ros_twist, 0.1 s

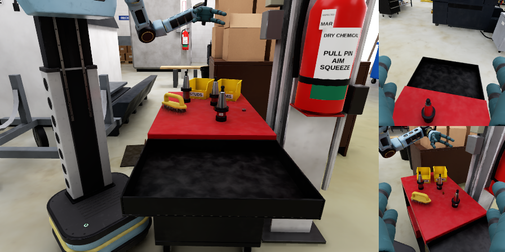R 446 -70 1166, -28 94 -18, 95 30 7, 112, tips 19 -66 131, 19 66 131, -19 66 131, -19 -66 131. L 284 491 1111, 79 -58 -22, -58 -81 6, 112, tips 19 66 131, 19 -66 131, -19 -66 131, -19 66 131. Camera 1034 -347 1022, -68 65 -35, 69 72 0

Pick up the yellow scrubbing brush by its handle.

right_twist: {linear: {x: 0.001, y: 0.000, z: 0.064}, angular: {x: 0.00, y: 0.00, z: 0.00}}
right_gripper: {position: 0.112}
right_thumb: {thumb_x: 0.000, thumb_y: 0.000, thumb_z: 0.000}
right_index: {index_x: 0.000, index_y: 0.000, index_z: 0.000}
right_middle: {middle_x: 0.000, middle_y: 0.000, middle_z: 0.000}
right_ring: {ring_x: 0.000, ring_y: 0.000, ring_z: 0.000}
left_twist: {linear: {x: -0.002, y: -0.001, z: 0.064}, angular: {x: 0.00, y: 0.00, z: 0.00}}
left_gripper: {position: 0.112}
left_thumb: {thumb_x: 0.000, thumb_y: 0.000, thumb_z: 0.000}
left_index: {index_x: 0.000, index_y: 0.000, index_z: 0.000}
left_middle: {middle_x: 0.000, middle_y: 0.000, middle_z: 0.000}
left_ring: {ring_x: 0.000, ring_y: 0.000, ring_z: 0.000}
